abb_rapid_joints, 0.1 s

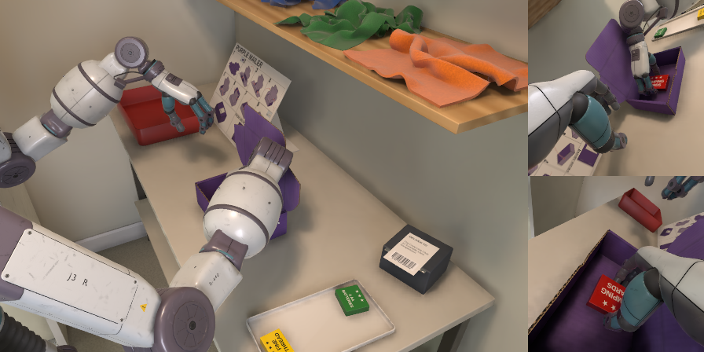R joints 46 10 -46 82 59 -76 -51, 616 138 27, 0 0 -100, -5 100 0, 61, tips 21 15 153, 30 95 154, 6 96 154. L joints 14 29 14 121 55 -85 -34, 560 351 196, 18 2 -98, -73 67 -12, 50, tips 21 -23 153, 30 -93 154, 6 -93 154. Torso joints 548. Base. Camera 264 -706 779, 36 73 -58, 89 -45 -1
T_ROB_R: MoveAbsJ [45.9,9.6,-45.9,81.7,59.0,-75.7,-50.6], vmax, fine, tool0;
T_ROB_R: g_MoveTo 60.6;
T_ROB_R: Set_thumb [21.0,14.5,153.1];
T_ROB_R: Set_index [29.8,95.4,154.2];
T_ROB_R: Set_middle [6.3,95.8,154.3];
T_ROB_L: MoveAbsJ [14.1,29.2,13.9,120.8,54.6,-85.4,-34.0], vmax, fine, tool0;
T_ROB_L: g_MoveTo 50.2;
T_ROB_L: Set_thumb [20.9,-22.7,152.9];
T_ROB_L: Set_index [30.0,-93.1,154.5];
T_ROB_L: Set_middle [5.9,-93.4,154.2];
Set_torso [548.2];
Set_base [0.0,0.0,0.0];

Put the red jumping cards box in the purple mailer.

T_ROB_R: MoveAbsJ [45.8,9.6,-45.9,81.5,58.9,-75.3,-50.9], vmax, fine, tool0;
T_ROB_R: g_MoveTo 46.2;
T_ROB_R: Set_thumb [22.2,32.9,151.1];
T_ROB_R: Set_index [29.7,84.9,152.6];
T_ROB_R: Set_middle [5.7,88.4,153.2];
T_ROB_L: MoveAbsJ [14.1,29.2,13.9,120.7,54.6,-85.4,-34.1], vmax, fine, tool0;
T_ROB_L: Set_thumb [20.9,-21.7,153.4];
T_ROB_L: Set_index [30.3,-92.3,154.5];
